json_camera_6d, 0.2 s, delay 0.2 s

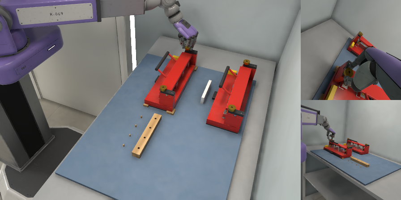R 166 -239 1246, -1 71 71, 88 34 -32, 3, tips 15 31 122, 15 66 123, 7 32 76, -8 29 69, -17 30 59. Base. Camera 820, 0 -72 -69
{"arm": {"position": [0.166, -0.239, 1.246], "rotation": [0.470, -0.621, 0.628, 0.883, 0.339, -0.325], "gripper": 0.003, "thumb": [0.015, 0.031, 0.122], "index": [0.015, 0.066, 0.123], "middle": [0.007, 0.032, 0.076], "ring": [-0.008, 0.029, 0.069], "little": [-0.017, 0.030, 0.059]}, "base": [0.000, 0.000, 0.000]}

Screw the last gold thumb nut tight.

{"arm": {"position": [0.167, -0.240, 1.246], "rotation": [0.986, -0.115, 0.121, 0.168, 0.693, -0.701], "gripper": 0.000, "thumb": [0.018, 0.047, 0.116], "index": [0.017, 0.050, 0.119], "middle": [0.007, 0.032, 0.071], "ring": [-0.008, 0.028, 0.064], "little": [-0.017, 0.031, 0.057]}, "base": [0.000, 0.000, 0.000]}
